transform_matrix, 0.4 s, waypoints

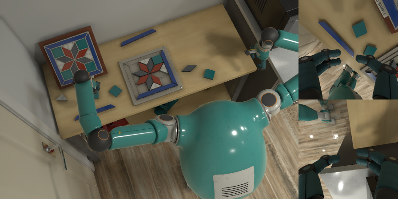R 340 -278 149, -1 0 -100, 100 1 -1, 35, tips 0 -27 129, 12 25 131, -12 25 131. L 349 540 131, 1 0 -100, 79 -62 1, 32, tips 0 25 129, 12 -24 131, -12 -24 131. Base. Camera -320 306 1649, 37 -2 -93, -21 -98 -6
right matrix: -0.006 1.000 -0.011 0.340 1.000 0.006 0.005 -0.278 0.005 -0.011 -1.000 0.149; gripper: 0.035; thumb: 0.000 -0.027 0.129; index: 0.012 0.025 0.131; middle: -0.012 0.025 0.131
left matrix: 0.616 0.788 0.005 0.349 0.788 -0.616 -0.004 0.540 0.000 0.007 -1.000 0.131; gripper: 0.032; thumb: 0.000 0.025 0.129; index: 0.012 -0.024 0.131; middle: -0.012 -0.024 0.131
base: 0.000 0.000 0.000

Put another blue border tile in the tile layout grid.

right matrix: -0.006 1.000 -0.011 0.340 1.000 0.006 0.004 -0.278 0.004 -0.011 -1.000 0.149; thumb: 0.000 -0.027 0.130
left matrix: 0.022 1.000 0.006 0.326 1.000 -0.022 -0.005 0.589 -0.005 0.006 -1.000 0.053; thumb: 0.000 0.025 0.130
